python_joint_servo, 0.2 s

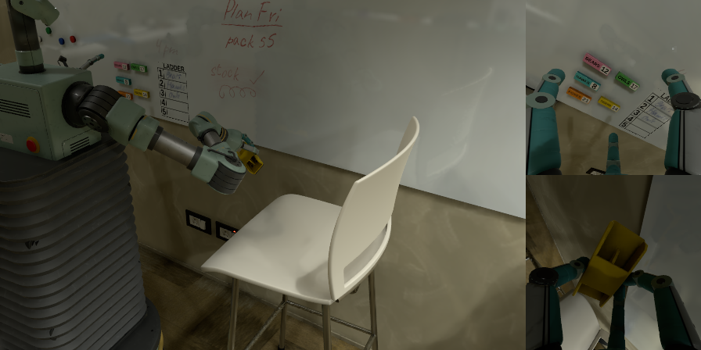R joints 30 55 -41 123 45 -105 123, 535 -390 800, 71 -34 -62, 40 -53 75, 39, tips 0 -45 147, 9 16 141, -9 16 141. L joints 100 72 -123 122 -19 -55 -70, 598 347 983, 99 -14 0, -6 -43 90, 142, tips 0 82 147, 71 -41 147, -71 -41 147. Torso joints 264. Base. Camera -886 -1164 1521, 80 41 -44, 46 -89 0
right.servo_j([0.524, 0.968, -0.709, 2.153, 0.793, -1.836, 2.155])
right.gripper.move(0.039)
right.move_thumb(0.000, -0.045, 0.147)
right.move_index(0.009, 0.016, 0.141)
right.move_middle(-0.009, 0.016, 0.141)
left.servo_j([1.738, 1.265, -2.154, 2.122, -0.325, -0.953, -1.229])
left.gripper.move(0.142)
left.move_thumb(0.000, 0.082, 0.147)
left.move_index(0.071, -0.041, 0.147)
left.move_middle(-0.071, -0.041, 0.147)
torso.move(0.264)
base.move(0.000, 0.000, 0.000)

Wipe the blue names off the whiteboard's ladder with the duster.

right.servo_j([0.568, 0.778, -0.833, 2.153, 0.558, -1.922, 2.137])
right.gripper.move(0.024)
right.move_thumb(0.000, -0.004, 0.131)
right.move_index(0.015, -0.012, 0.135)
right.move_middle(-0.015, -0.012, 0.135)
left.servo_j([1.737, 1.265, -2.154, 2.122, -0.328, -0.953, -1.227])
